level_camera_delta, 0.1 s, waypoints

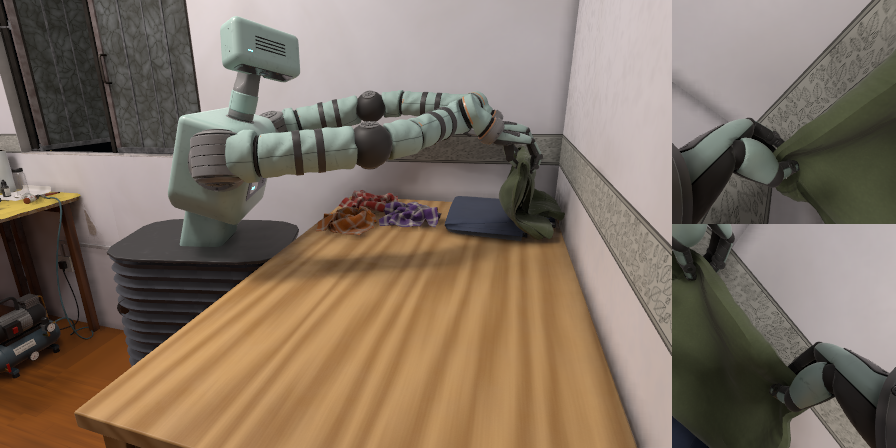R 447 217 1017, 31 95 -5, 94 -31 -14, 2, tips 15 35 102, 14 50 104, 4 49 104. L 518 215 1200, 32 95 -5, -94 32 14, 1, tips 15 -34 103, 19 -48 105, 3 -47 104. Base. Camera 1160, -1 31 95, 100 4 0

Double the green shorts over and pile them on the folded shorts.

R496507501499500497499t501522488i503483492m500493497 L496507502500500504499t501474486i498519491m501508496 B500500500
